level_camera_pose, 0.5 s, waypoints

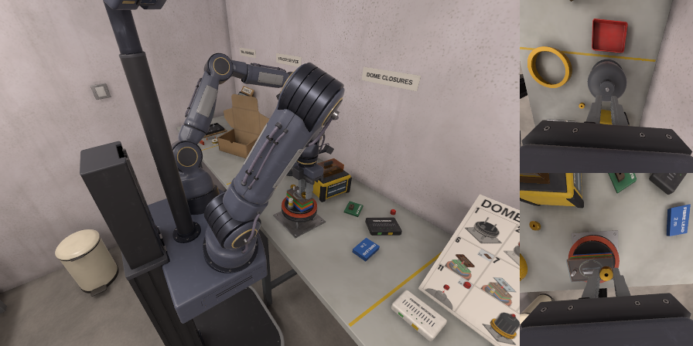R 122 541 698, 0 100 0, 53 0 -85, 24. L 119 479 1084, 0 100 0, 86 0 51, 16. Base. Camera 1548, -4 54 84, 100 7 0
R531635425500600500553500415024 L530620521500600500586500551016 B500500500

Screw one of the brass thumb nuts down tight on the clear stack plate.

R530635424500600500441500420000
